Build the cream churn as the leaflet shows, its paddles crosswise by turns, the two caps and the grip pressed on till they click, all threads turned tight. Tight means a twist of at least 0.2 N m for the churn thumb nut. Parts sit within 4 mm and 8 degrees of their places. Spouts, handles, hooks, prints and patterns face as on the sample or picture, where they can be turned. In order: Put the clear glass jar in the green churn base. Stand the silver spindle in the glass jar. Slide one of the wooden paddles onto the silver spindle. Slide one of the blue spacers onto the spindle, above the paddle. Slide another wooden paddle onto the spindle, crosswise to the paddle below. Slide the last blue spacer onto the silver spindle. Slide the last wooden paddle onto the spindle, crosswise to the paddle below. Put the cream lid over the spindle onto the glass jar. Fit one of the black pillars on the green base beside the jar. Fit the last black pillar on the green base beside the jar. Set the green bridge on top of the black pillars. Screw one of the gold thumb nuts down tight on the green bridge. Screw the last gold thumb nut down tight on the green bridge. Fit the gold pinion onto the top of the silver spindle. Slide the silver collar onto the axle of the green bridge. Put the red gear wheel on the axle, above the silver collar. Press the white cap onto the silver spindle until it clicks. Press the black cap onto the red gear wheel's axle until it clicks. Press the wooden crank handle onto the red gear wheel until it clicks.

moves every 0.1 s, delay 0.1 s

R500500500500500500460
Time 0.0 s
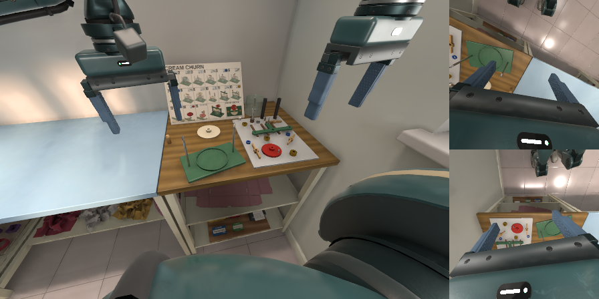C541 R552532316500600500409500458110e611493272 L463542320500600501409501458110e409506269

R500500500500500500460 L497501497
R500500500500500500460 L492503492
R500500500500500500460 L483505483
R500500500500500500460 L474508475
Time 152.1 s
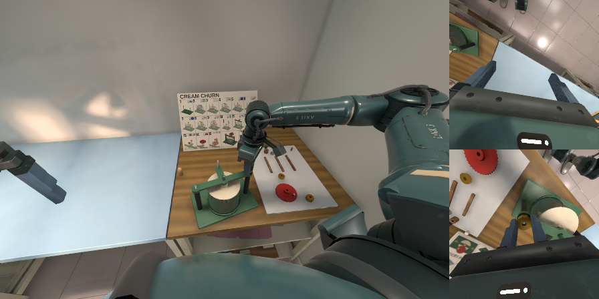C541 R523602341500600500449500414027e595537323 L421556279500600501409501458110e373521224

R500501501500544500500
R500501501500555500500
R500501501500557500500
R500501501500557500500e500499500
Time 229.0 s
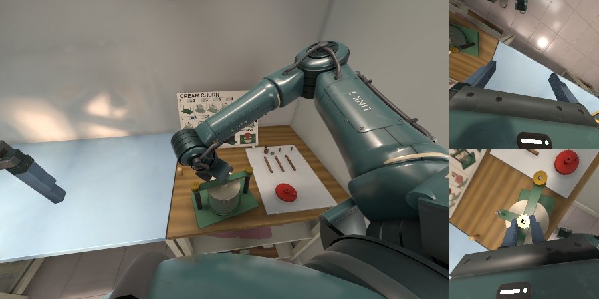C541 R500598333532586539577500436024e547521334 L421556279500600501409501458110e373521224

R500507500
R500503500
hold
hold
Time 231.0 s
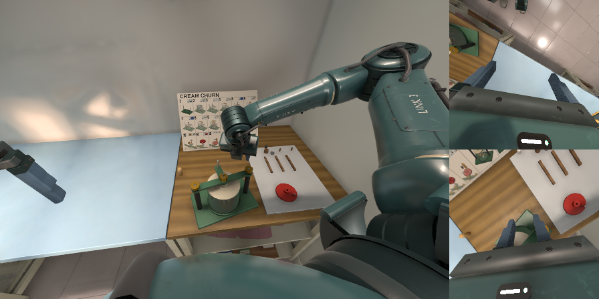C541 R519596353515590540597495474037e578520329 L421556279500600501409501458110e373521224

R534518538495476499500e544526481
R535519538495476499500
R535519537495476499500
R535519536495475500500
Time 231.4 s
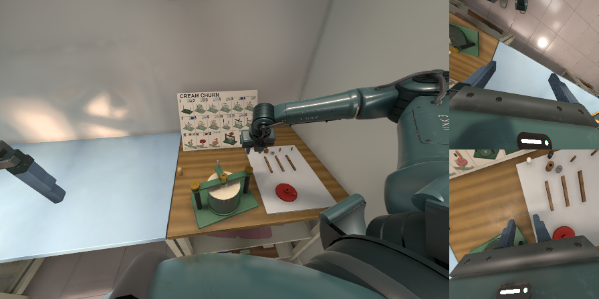C541 R531603366504593537600494504037e596530321 L421556279500600501409501458110e372521224

R535519537495475500500
R535518537495476499500
R535518537495476499500
R535518536495475499500
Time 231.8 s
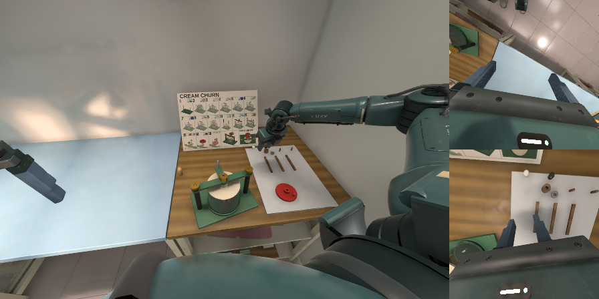C541 R548611384492596527591496542037e601534317 L421555279500600501409501458110e373521224

R535519536495475499500
R533521534495477499500
R527526527497481499500
R519530519498486499500
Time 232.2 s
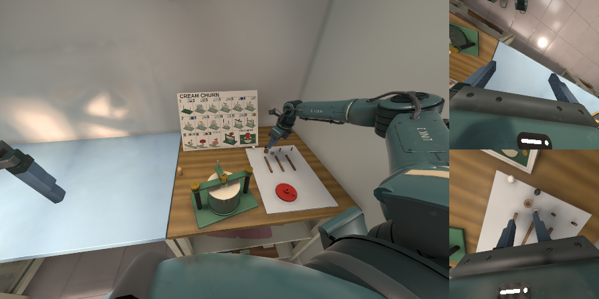C541 R562620398485597516572500569037e596539322 L421555279500600501409501458110e373521224

R511528511
R504522505500497500500
R502512501
hold
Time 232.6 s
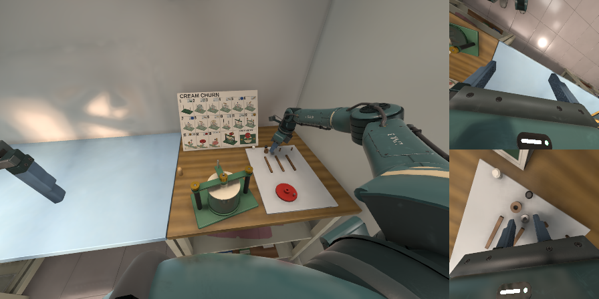C541 R566630402483598513565501576037e588547326 L421555279500600501409501458110e373521224

hold
hold
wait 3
R500505500
R500510500
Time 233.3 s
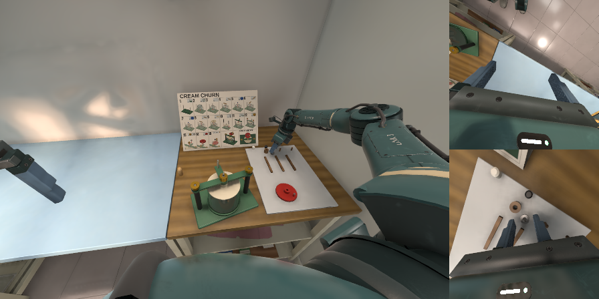C541 R566630402484598514565500576037e588548326 L421555279500600501409501458110e373521224

R500513500
R500512500
R499507500
R500503500
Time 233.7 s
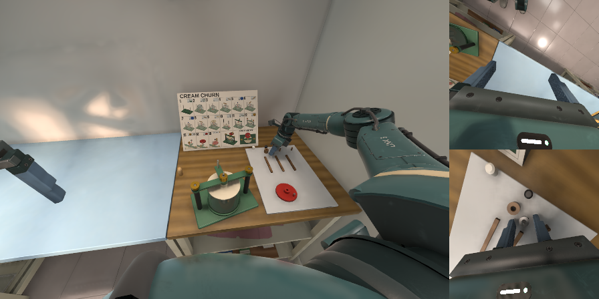C541 R566635402484598514565500576037e587550327 L421555279500600501409501458110e373521224

hold
hold
R500500500500500500463
hold
hold
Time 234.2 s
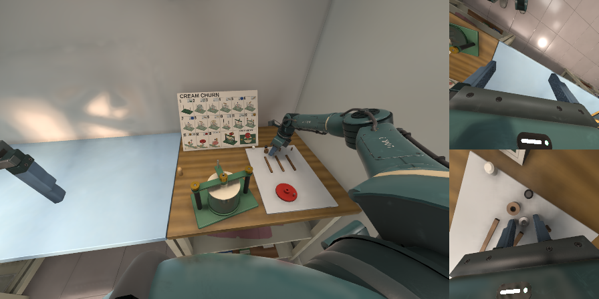C541 R566635402484598514565500576037e586551327 L421555279500600501409501458110e373521224

hold
hold
hold
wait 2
R500491500
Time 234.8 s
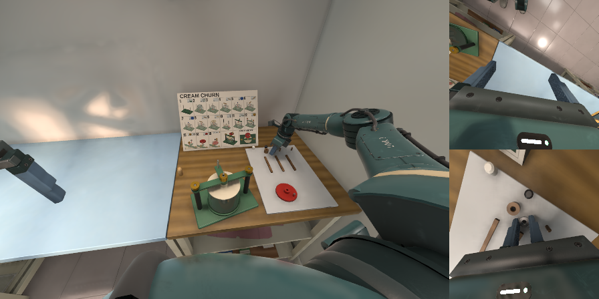C541 R566635402484598514565500576020e586551327 L421555279500600501409501458110e373521224

R499481500
R493469495
R486462488
R476462479
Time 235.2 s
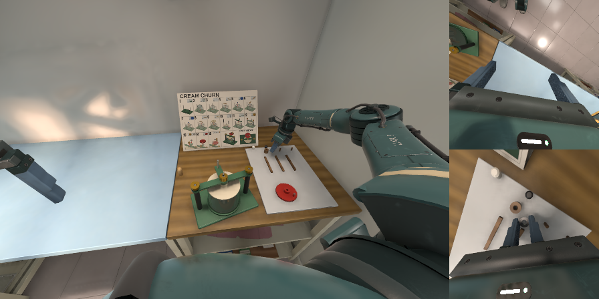C541 R565629401484598514565500576020e589547326 L421555279500600501409501458110e373521224

R468469472
R462476467
R461478466
R461478465499499500500e505486495
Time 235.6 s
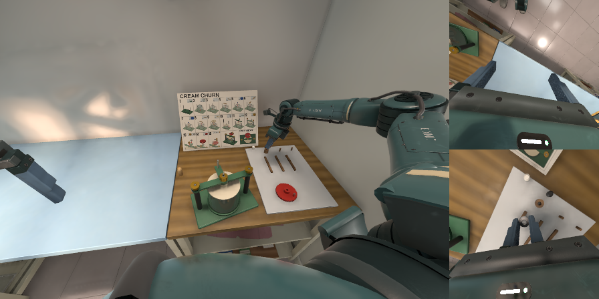C541 R553615391484598514565500576020e597538321 L421555279500600501409501458110e373521224

R460477465
R460478465
R460478465
R461478465
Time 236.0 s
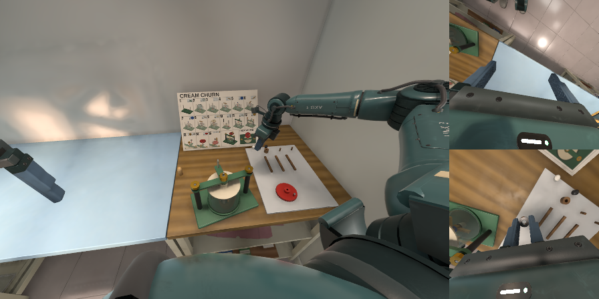C541 R536606376484598513565500576020e598533320 L421555279500600501409501458110e373521224

R461478466
R461478466
R461478466e484486509
R460478466e480482510
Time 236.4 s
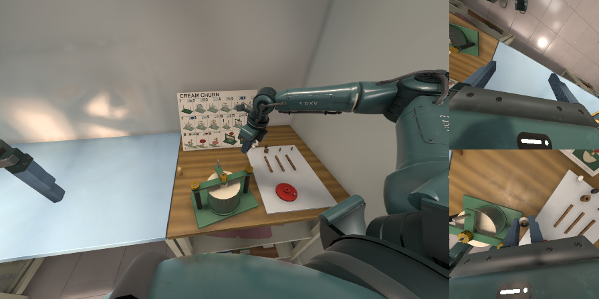C541 R520596362484598513565500576020e594529322 L421555279500600501409501458110e373521224

R461478466
R462481466
R465484469500499500500
R476497479
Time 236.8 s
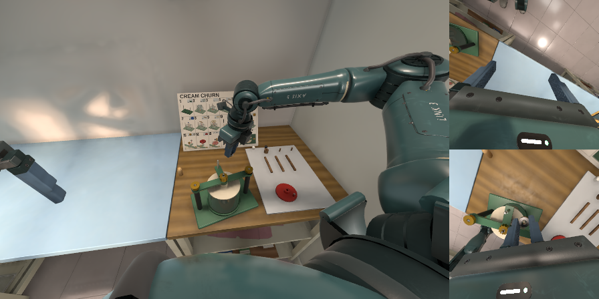C541 R504588348484598513565500576020e585523326 L421556279500600501409501458110e373521224

R488508489
R497510497499500501500
R499504500
R500501500
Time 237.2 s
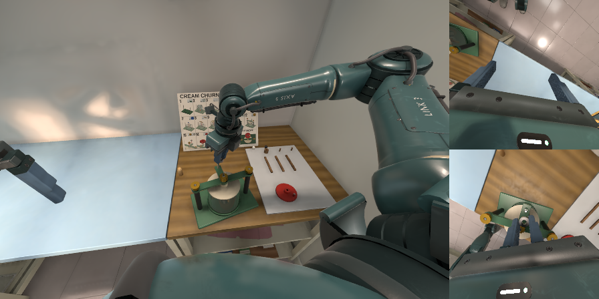C541 R497589342485598513564500577020e579522329 L421556279500600501409501458110e373521224

hold
hold
hold
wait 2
R497502506
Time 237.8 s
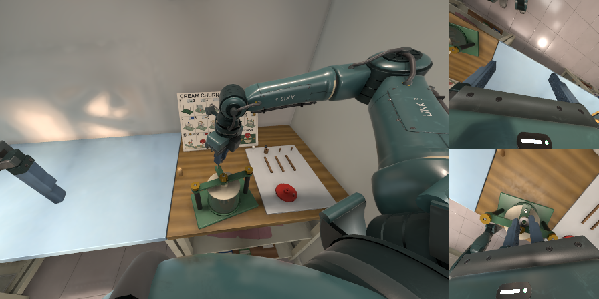C541 R497589342484598513564500577020e579522329 L421556279500600501409501458110e373521224

R494504511
R494505511
R496504507e493499502
R498505503e496498501
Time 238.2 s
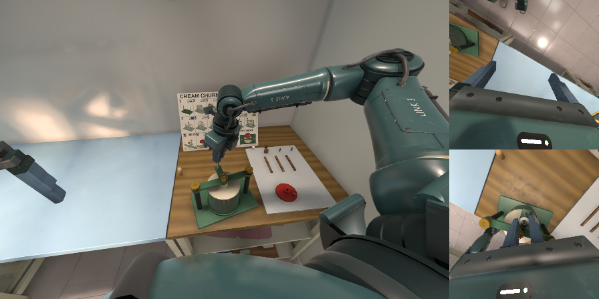C541 R496590345484598513564500577020e577523330 L421556279500600501409501458110e373521224

R500508501
R500511501
R500514500
R500516500
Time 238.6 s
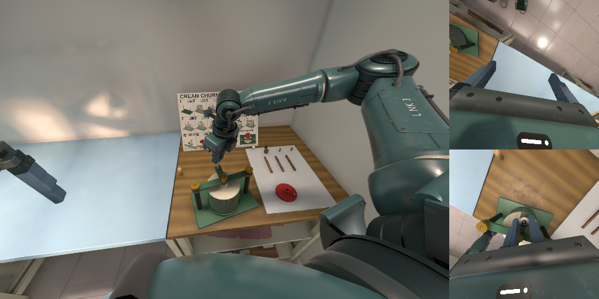C541 R495593346484598513564500577020e576523330 L421556279500600501409501458110e373521224

R501518500
R500516500
R500512500
R500507500
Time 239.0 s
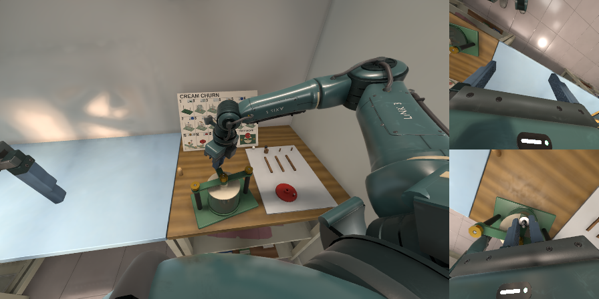C541 R495601346484598513564500577020e575527331 L421556279500600501409501458110e373521224

hold
hold
R500501500500500500510
R500501500500500500509
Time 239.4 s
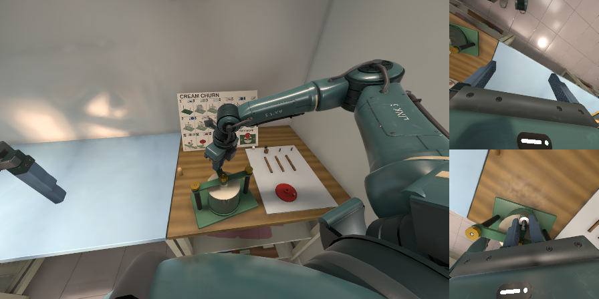C541 R495602346484598513564500577020e575527331 L421556279500600501409501458110e373521224

R500500500
hold
hold
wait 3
R500491500500500500510
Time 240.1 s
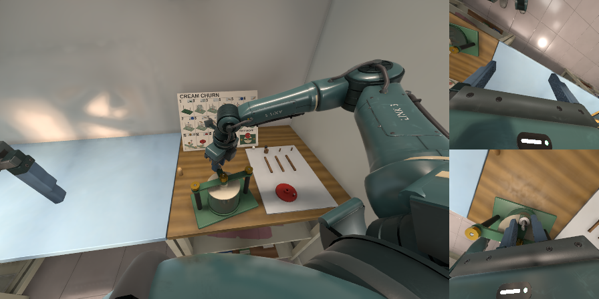C541 R495602346484598513564500577029e575527331 L421556279500600501409501458110e373521224

R502482500500502500500
R509471500501509500500
R519467500501518500500
R529475500502529500500e523486487
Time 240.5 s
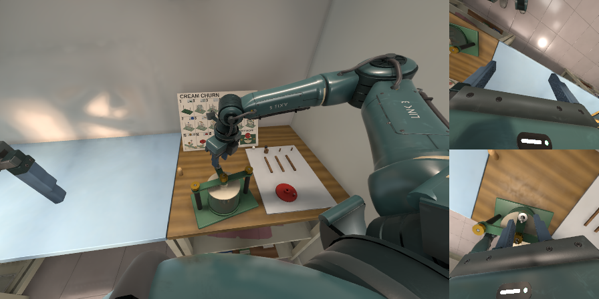C541 R497596346485598514568500573039e577525330 L421556279500600501409501458110e373521224

R537491499503537500500e524493487
R541503499503540500500e524500488
R541507499503541501500e522506489
R541508499503541501500e520506489
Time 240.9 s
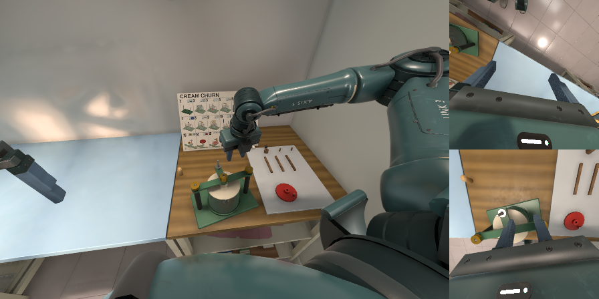C541 R513590346495597524596499527039e587522325 L421556279500600501409501458110e373521224

R542509498503541500500
R542508498503541500500
R542508498503541499500
R542508497502540498500
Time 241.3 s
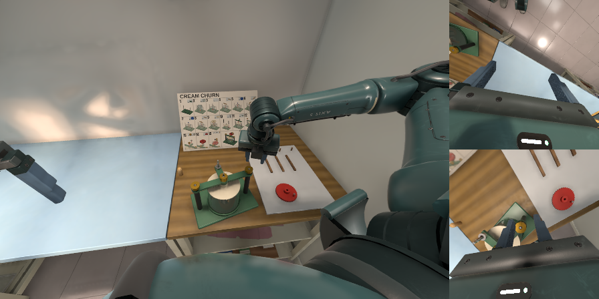C541 R530594345510596527595499469039e596525320 L421556279500600501409501458110e373521224

R542509496502540498500e514506489
R541509496502541497500
R541508496502541497500
R541510495502541497500
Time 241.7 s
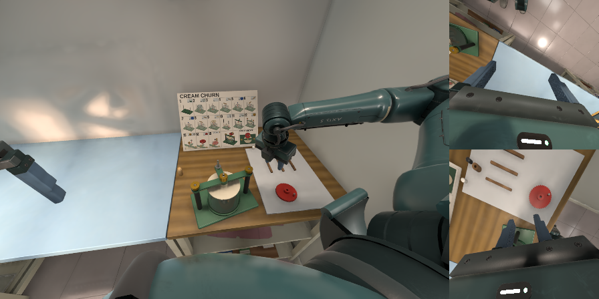C541 R547597343527594519562498422039e603528315 L421556279500600501409501458110e373521224

R540513495502540497500
R535521495502535497500
R528529496501528498500
R518533498501518499500e505516497
